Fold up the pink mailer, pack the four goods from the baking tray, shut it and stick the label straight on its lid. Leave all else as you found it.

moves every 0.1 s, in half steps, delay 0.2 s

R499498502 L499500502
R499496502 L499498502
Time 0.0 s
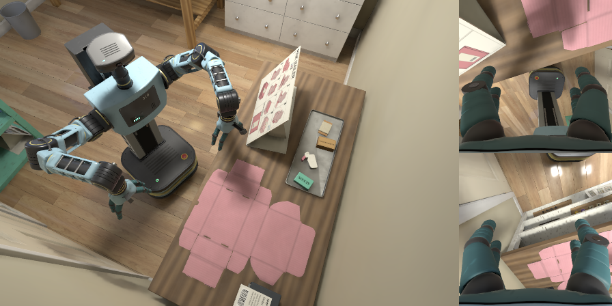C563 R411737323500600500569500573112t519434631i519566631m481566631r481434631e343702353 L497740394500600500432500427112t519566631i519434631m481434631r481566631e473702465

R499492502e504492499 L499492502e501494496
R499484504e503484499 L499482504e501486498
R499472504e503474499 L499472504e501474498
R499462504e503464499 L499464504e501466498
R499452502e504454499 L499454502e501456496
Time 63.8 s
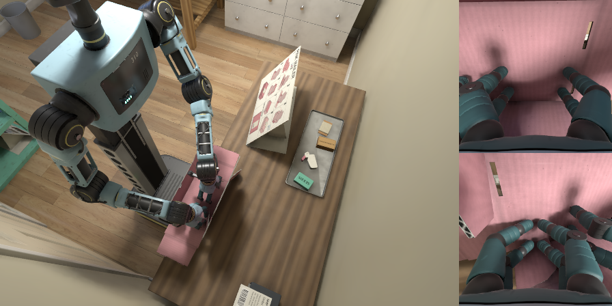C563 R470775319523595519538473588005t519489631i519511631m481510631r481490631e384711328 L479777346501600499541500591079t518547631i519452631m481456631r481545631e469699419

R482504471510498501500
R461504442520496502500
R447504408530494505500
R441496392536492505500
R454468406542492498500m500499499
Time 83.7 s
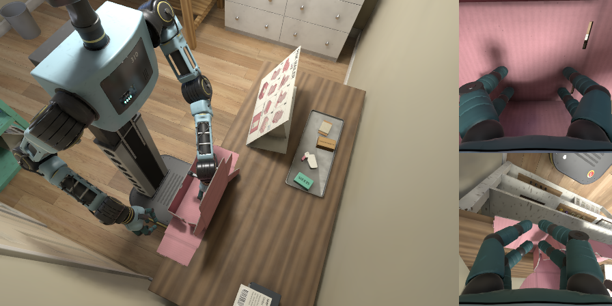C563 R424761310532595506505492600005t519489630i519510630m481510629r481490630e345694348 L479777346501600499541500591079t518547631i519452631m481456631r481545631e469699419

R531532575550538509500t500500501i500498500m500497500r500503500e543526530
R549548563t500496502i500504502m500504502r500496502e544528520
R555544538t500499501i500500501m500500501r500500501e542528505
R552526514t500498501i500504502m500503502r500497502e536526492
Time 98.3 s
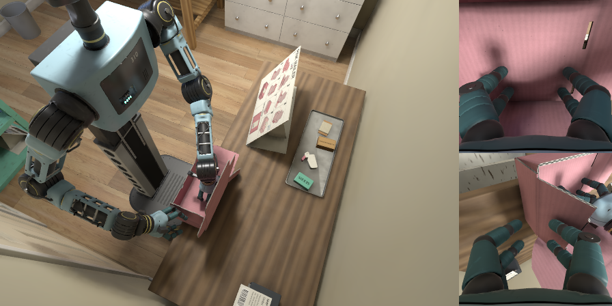C563 R453752309559577523535450579036t519474631i519525631m481526631r481474631e352699327 L479777346501600499541500591079t518547631i519452631m481456631r481545631e469699419

R512546521497500501500i500508501
R508546515489502503500t500498500m500502500r500498500
R506542514473502506500i500507501
R507536513459504510500t500501500m500499500r500501500
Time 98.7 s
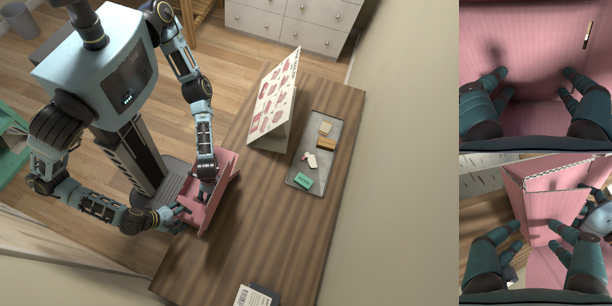C563 R456758314559576526534448578041t519470631i519527631m481529631r481470631e355702330 L479777346501600499541500591079t518547631i519452631m481456631r481545631e469699419

R505530510457504510500
R505528506464504510500m500498500r500501500
R503528503470502508500t500504499i500493499m500493499r500506499
R504530501477500507500t500506499i500490499m500491498r500509498
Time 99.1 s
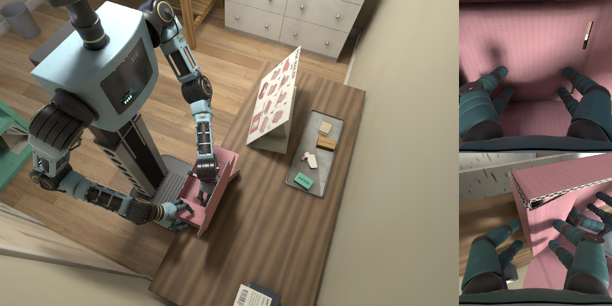C563 R456764316556582510537465586046t519471631i519533631m481529631r481471631e356703335 L479777346501600499541500591079t518547631i519452631m481456631r481545631e469699419

R504534501479500506500t500505499i500490499e513508533
R503534499481500507500
R501534498484500505500t500504499i500491499m500494499r500506499
R501530498486500506500t500499501i500500501m500502502r500498502
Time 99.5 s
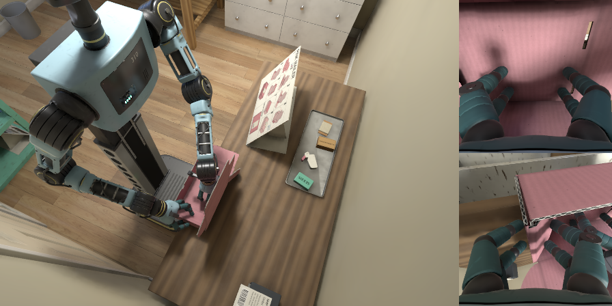C563 R456769316553585499539477589035t519476630i519527630m481521630r481478630e357704340 L479777346501600499541500591079t518547631i519452631m481456631r481545631e469699418

R501526496488500505500t500501500i500496499m500498500r500502500
R501520496488500505500t500505499i500491498m500492498r500507498
R501512496481500507500t500512496i500480493m500481492r500518493
R503504499474502511500t500512496i500480493m500480492r500518493
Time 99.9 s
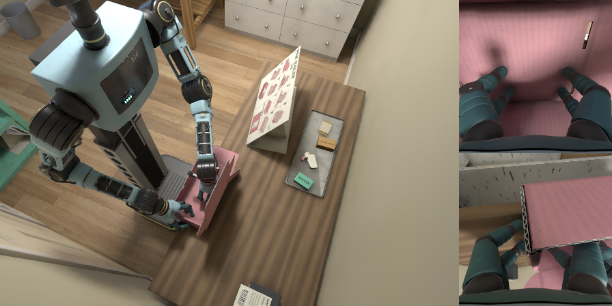C563 R456773316551586492539485591031t519478630i519525630m481520630r481480630e359705343 L479777346501600499541500591079t518547631i519452631m481456631r481545631e469699418

R501498496476502511500t500516493i500472487m500472486r500525487
R498496493t500518492i500468484m500469483r500530483
R497496489t500518491i500467483r500532481
R497494489i500472486
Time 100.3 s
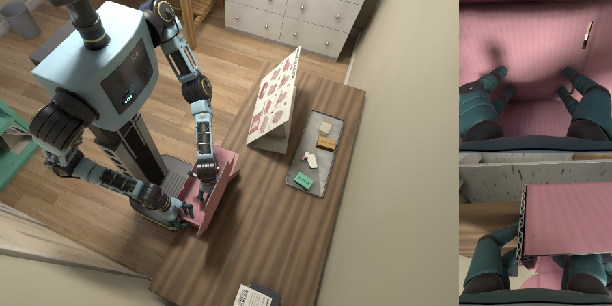C563 R456773316547587482540497592020t519484629i519519629m481514629r481484629e361705348 L479777346501600499541500591079t518547631i519452631m481456631r481544631e469699418

R498490493t500518492i500480490m500474484r500532479
Rm500473484
R500488494
R500488494i500477487m500471482 L500520508t500495500i500507500m500506500r500495500
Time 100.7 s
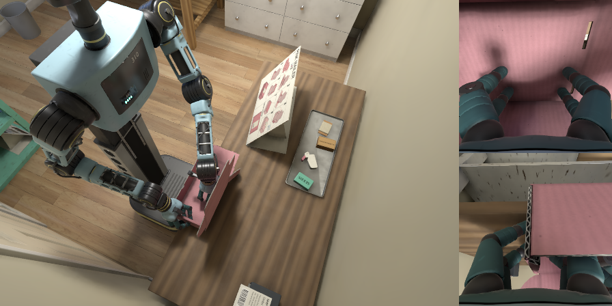C563 R456774315546587481540499592003t519490627i519509626m481509627r481490628e361705348 L479777346501600499541500591079t518547631i519452631m481456631r481545631e469699419

Rm500470481 L493496510t500486500i500521500m500520499r500481499
L485468514t500475498i500537495m500536494r500465494
L476442516t500469494i500549488m500548486r500454486
L473422513500504500500t500470490i500543482m500541481r500460482
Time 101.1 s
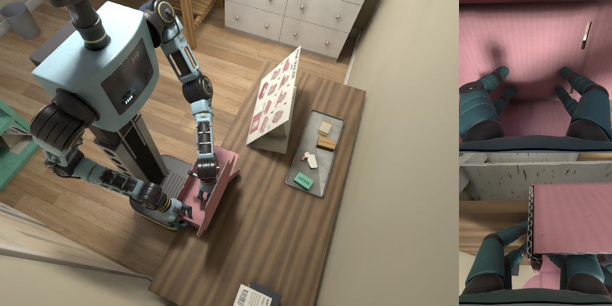C563 R456773314546587481540500592003t519490628i519509627m481510628r481491628e361705348 L479776347500600499541501591063t518538631i519459631m481463631r481536631e469699419

Rt500511494i500484492m500477487r500525484 L472426496489530495500t500475491i500530485m500529485r500471485
Rt500509496i500488495m500480490r500522487 L475442480480560490500t500506506i500489509m500490508r500509508
L478454464473582487500t500507507i500487511m500491508
L479462458469590484500t500504505i500490509m500493506r500507506
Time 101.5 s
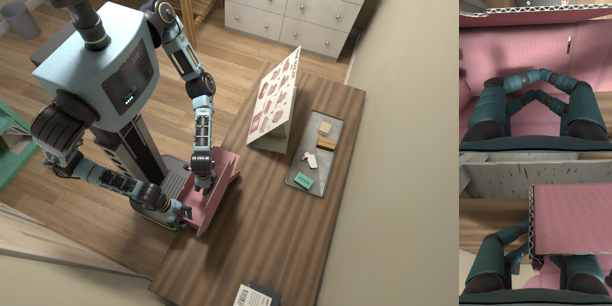C563 R456772314546587480540500592004t519490628i519509627m481510628r481490628e360705348 L475765347502600497548502588000t519510625i519500621m481495624r481506624e471701425

L485472468476568488500t500498502i500497504m500499503r500501503
Lt500496500i500502501m500502501r500497501
Lt500495500i500504500m500504500r500496500
Lt500494500i500505500m500505500r500495500
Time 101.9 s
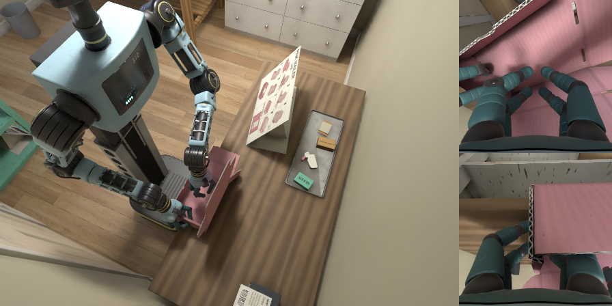C563 R456772313546587480540500592004t519490628i519510627m481510628r481490629e360705348 L473759341505598480581508558009t518514631i519489631m481488631r481512631e475699428

Lt500495500i500505500m500505500r500495500
Lt500495500i500504500m500505500r500495500
R499498502 L499498502t500494498i500508497m500508497r500492497
R499496502e498510499 Lt500484492i500523487m500523487r500477487e502508501
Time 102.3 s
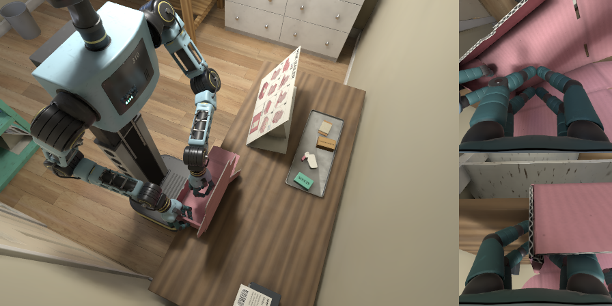C563 R456772314546587480540500592004t519490628i519510627m481510628r481490629e360705348 L472759340504598479583508555000t518508631i519494631m481493631r481507631e476699428

Re496520501 Lt500484491i500523486r500477486e506518500
Ri500488495m500479489r500523486e494530500 Lt500491496i500513493m500513493r500487493e508528500
Re493538502 Lt500498499i500504498m500503498r500496498e511534499
Re493542502 Lt500499499i500504498r500497498e511538499
R499500502e494544500 Li500504498m500503498e511540499
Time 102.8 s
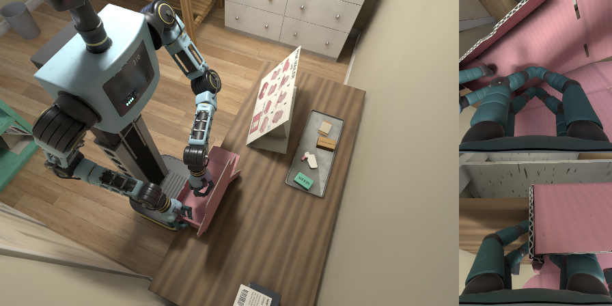C563 R456772314546587480540500592004t519490628i519510627m481510628r481490629e360707348 L472759340504598479583508556000t518506630i519495631m481495631r481506631e476701428

Re494542500 Le509536497
Re496536499 Le508530496
R499500502 L499500502
Lt500498499
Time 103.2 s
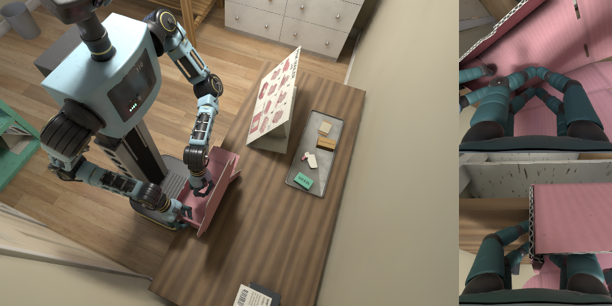C563 R456772314546587480540500592004t519490628i519510627m481510628r481490629e358714348 L472759340504598479583508556000t518507631i519495631m481494631r481507631e478708428

hold
Ri500489496r500524485 Li500503498
hold
L497500501
Lr500497498
hold
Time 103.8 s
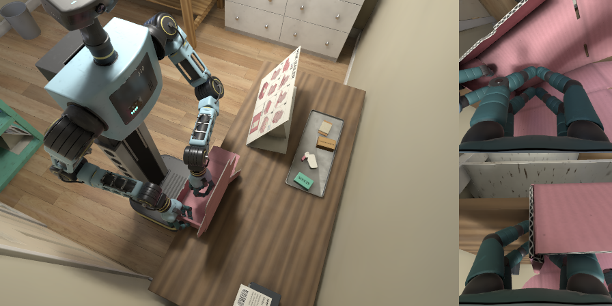C563 R456772314546587480540500592004t519490628i519510628m481510628r481490629e358717348 L472759340504598479583508556000t518507630i519494630m481494631r481507631e479710428

L495494494495516496500
L489482480484546491500
L485472466475572486500
L483466459469588484500
R497500503t500506498i500495499m500485494r500518490 L480464456465594483500
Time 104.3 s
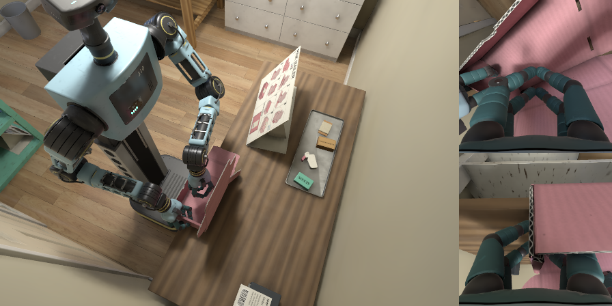C563 R456772314546587481540500592004t519490628i519510628m481510628r481490629e358717348 L471758338504597474589508544000t518507630i519494630m481494630r481507630e479709428

R495502503t500502499i500500501m500490496r500514492 L483464455465596483500m500503499
R495502503498500499500t500501500i500502501m500493497r500510494 L484476436471582485500
R495502503t500498500i500503501m500495498r500507496 L489496407480554490500
Rt500497501i500504501m500497499r500504498 L486516383
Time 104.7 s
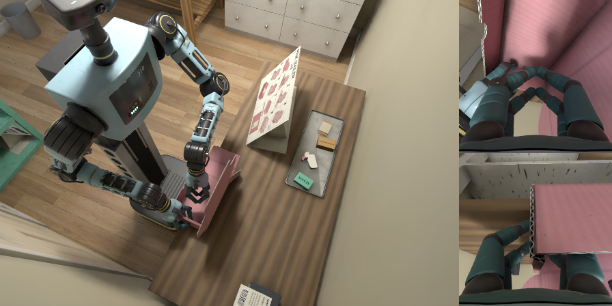C563 R455772314546587480540500592006t519489628i519511629m481510629r481490629e358717348 L468752331495591458600503493000t518507630i519494630m481494630r481507630e484706429

Rt500497501m500498500r500503499 L474526375
Ri500501500m500499500r500500501 L467530398
Rt500501500i500498499m500497499r500503499 L473532437
Ri500496498m500495498r500505498 L485534474
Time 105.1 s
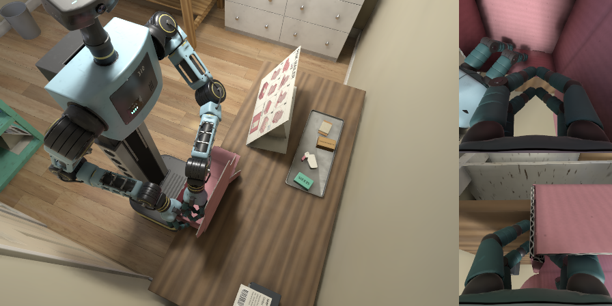C563 R455773314546587480540500592012t519486629i519515630m481511629r481489629e357716348 L466754312490588454597499476000t518507630i519494630m481494630r481507630e481702416

Rt500503499i500495498m500493497r500507497 L495538496
Ri500495498 L499540502t500498499
Rt500505499i500494499m500494499r500512496 Lt500488494i500515492m500517490r500483491
Ri500497500m500496500 Lt501479489i500527482m500530480r500470480
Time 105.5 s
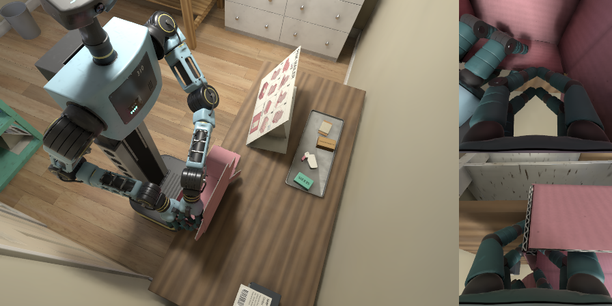C563 R455772314546587480540500592008t519487629i519511628m481508628r481486630e358716348 L463758307490588453597498476000t518508630i519496629m481494630r481507630e475700408

Rt500504499i500499500m500498500r500511496 Lt501475485i500532476m500535473r500465473
Rt500502499i500501500m500501500r500509497 Lt502476486
Rt500501500i500503501m500503501r500506498 Li500532477r500465474
Rt500499500i500504501m500504501r500505498 Lt502501503i500496504m500499502r500499502
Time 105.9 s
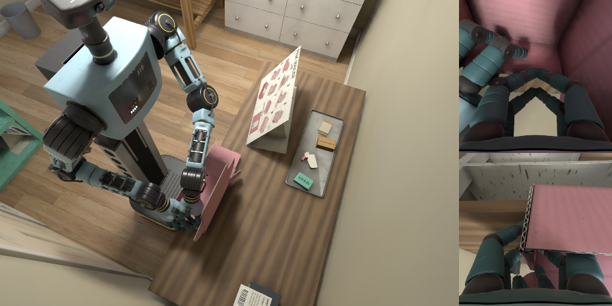C563 R455772314546586479540500592006t519487630i519510628m481507629r481486631e358716348 L463759307491588453597497476000t517507629i519498627m481496629r481505630e474701408

Ri500505502m500503501r500504499 Li500497504
Rt500499501i500505502r500503499 Lt501500502i500498503m500501501
Rt500498501i500503502m500505501r500499500 Lt500497499i500500501m500504498r500495498
Ri500501501 Lt500486493i500515492m500521489r500479489
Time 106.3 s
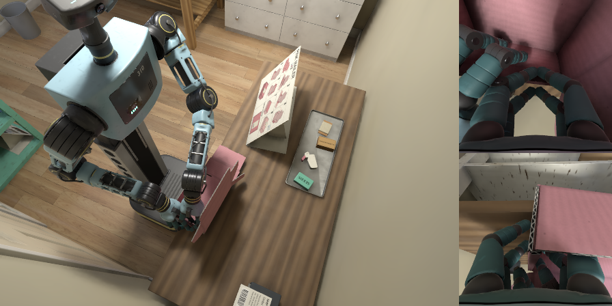C563 R455773314546587480540500592012t519486630i519514630m481511630r481485631e358716348 L463762307490588454597498476000t518509632i519496630m481493632r481507632e473701408

Rm500504501 Lt500477487i500528481m500533477r500467477
Rr500502500 L497496503t500474483i500533473m500538470r500462470
L499476502r500463470
L499448502t501477485i500531475m500535472r500465472
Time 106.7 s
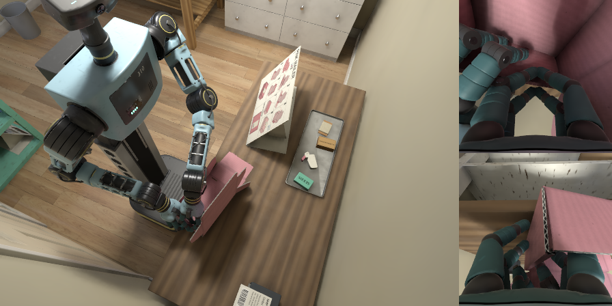C563 R455772314546587480540500592015t519484631i519516631m481515631r481482631e357716348 L463762307490588454597498476000t518507631i519497630m481495631r481505631e473701408

Rr500503499 L499446502t501483490i500523483m500527481r500473480
Rr500504499 L499462502t500490494i500514490m500518488r500481488
L501484503t500496497i500505496m500509494r500491494
Lt500501500i500498500m500502498r500498498
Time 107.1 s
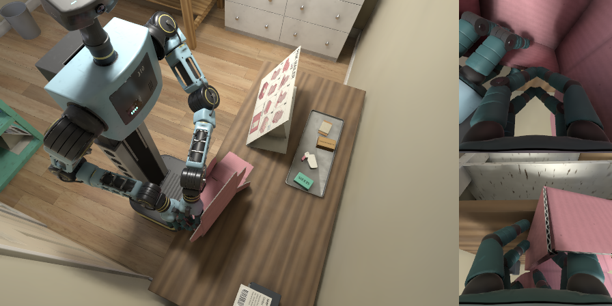C563 R455772314546587480540500592015t519484631i519516631m481515631r481483631e357716348 L463756307490588453597498476000t519507630i519497629m481495631r481505631e475700408

Rr500503499
Lm500502498
L501496511t500501501i500497502m500498501r500502501
Ri500499500 L506490533
Rt500504500i500499500m500496500r500501500 L511484558t500499501i500499502
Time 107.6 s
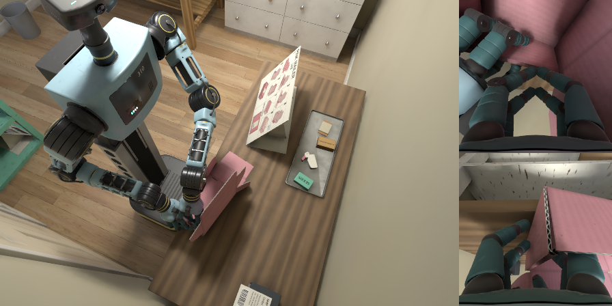C563 R455772314546587480540500592016t519484631i519516631m481515631r481484631e357716348 L463755307490588453597498476000t518509630i519494629m481493630r481506631e475700408

Ri500499500 L514482576t500498500i500501500m500501500r500500499
Rt500504500i500499500m500496500 L513484573t500497500i500502500m500502500r500499500
Rt500504500m500496500r500501500 L507490552t500493496i500511494m500511494r500488494
Rt500504500m500496500 Lt500484490i500525484m500525484r500474484
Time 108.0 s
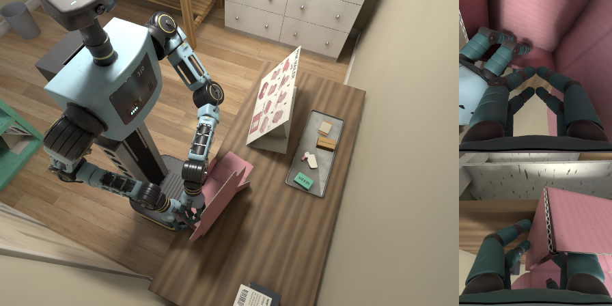C563 R455772314546587480540500592013t519487631i519517631m481513631r481484631e358716348 L465753313491588453597498476000t518508631i519492631m481492631r481508631e480702415

Rt500504500m500496500 Lt500479486i500532476m500532476r500468476
Rt500505500m500495500 Lt500487492i500522485m500522485r500477485
Rt500502499i500494498m500496498r500506498 Lt500494496i500513492m500513492r500486492
Rt500511494i500479491m500481490r500521491 L499500502t500501500i500503498m500503498r500496498
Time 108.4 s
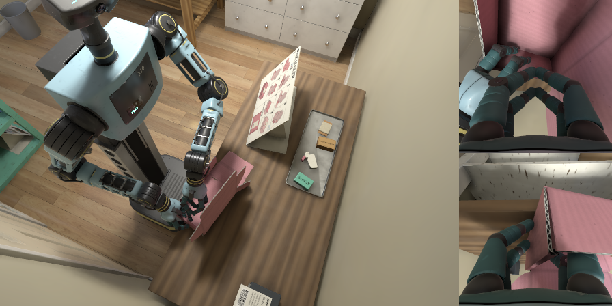C563 R455772314546587480540500592009t519491631i519517631m481509631r481484632e357716348 L466751320490588453597498476000t518505629i519495630m481495630r481505630e483703421

Rt500520487i500466480m500469478r500533480 Lt500502501i500499500m500500499r500500499
Rt500524484i500463475m500465473r500537475 Lm500500499
hold
Rt500518489i500469481m500470479r500531482 Lt500498499i500504498m500504498r500496498
